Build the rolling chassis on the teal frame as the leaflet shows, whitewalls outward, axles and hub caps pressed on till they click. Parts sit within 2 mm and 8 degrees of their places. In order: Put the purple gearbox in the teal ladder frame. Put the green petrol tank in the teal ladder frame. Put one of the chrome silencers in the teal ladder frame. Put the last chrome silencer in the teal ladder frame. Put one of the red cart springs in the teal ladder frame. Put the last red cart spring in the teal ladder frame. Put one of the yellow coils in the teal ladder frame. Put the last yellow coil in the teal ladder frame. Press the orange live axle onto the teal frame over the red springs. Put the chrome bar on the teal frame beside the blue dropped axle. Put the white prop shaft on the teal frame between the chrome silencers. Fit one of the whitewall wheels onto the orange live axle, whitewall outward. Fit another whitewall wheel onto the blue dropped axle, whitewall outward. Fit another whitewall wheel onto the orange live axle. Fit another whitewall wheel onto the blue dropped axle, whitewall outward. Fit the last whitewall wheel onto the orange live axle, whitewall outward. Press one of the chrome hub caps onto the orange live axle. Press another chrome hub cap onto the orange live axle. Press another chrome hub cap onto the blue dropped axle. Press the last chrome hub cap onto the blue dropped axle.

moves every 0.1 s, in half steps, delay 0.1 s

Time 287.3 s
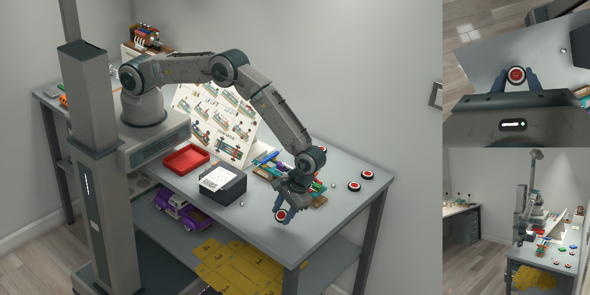C534 R550769556477596513446476580042e505663595

R519484547542502458500
R519484549541502456500
R519482547539504456500
R519480545539504456500
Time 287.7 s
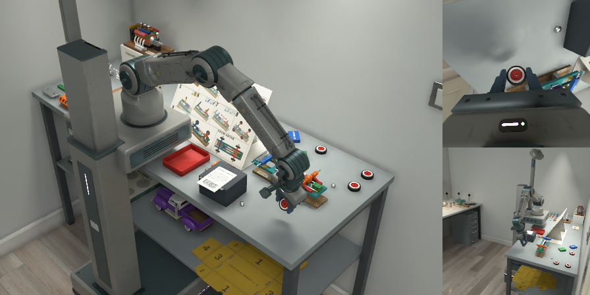C534 R554766566506591542439471573042e492659584

R520482543537504456500
R518490539530504462500
R518496535524502471500
R518510529515502483500
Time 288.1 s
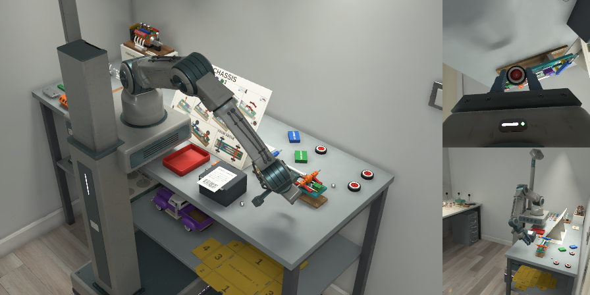C534 R558763575531573561433472568042e482662575

R515518521506502492500
R507514510
R504506504
hold
